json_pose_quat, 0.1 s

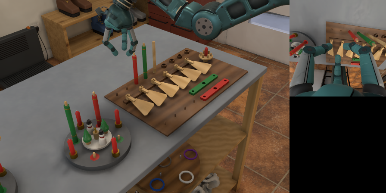R 558 298 192, 0 0 -100, -13 -99 0, 34, tips 0 -25 152, 22 13 152, -22 13 152. Base. Camera -298 685 690, 70 -38 -60, -51 -86 -5
{"arm": {"position": [0.558, 0.298, 0.192], "rotation": [0.001, -0.998, 0.067, -0.002], "gripper": 0.034, "thumb": [0.000, -0.025, 0.152], "index": [0.022, 0.013, 0.152], "middle": [-0.022, 0.013, 0.152]}, "base": [0.000, 0.000, 0.000]}

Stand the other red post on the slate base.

{"arm": {"position": [0.582, 0.258, 0.177], "rotation": [0.001, -0.999, 0.054, -0.002], "gripper": 0.035, "thumb": [0.000, -0.026, 0.152]}}
